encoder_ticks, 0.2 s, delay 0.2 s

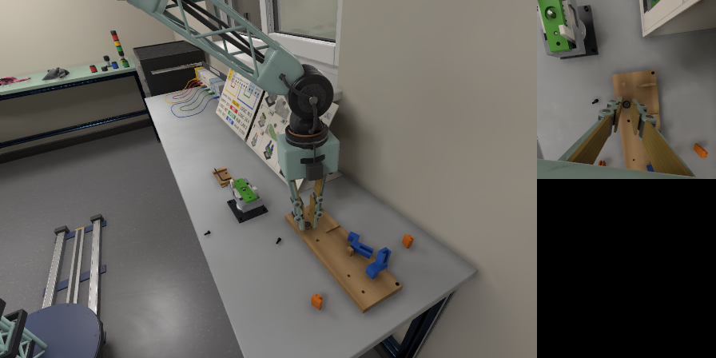R joints 20 68 62 0 50 -95, 979 -350 51, 0 0 -100, 97 -26 0, 20. Torso joints 167. Base. Camera 696 -780 557, 32 75 -58, 89 -45 -8
2278,2816,2751,2046,2621,966,20,167,0,0,2048

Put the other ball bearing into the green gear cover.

2278,2807,2753,2047,2628,965,13,167,0,0,2048
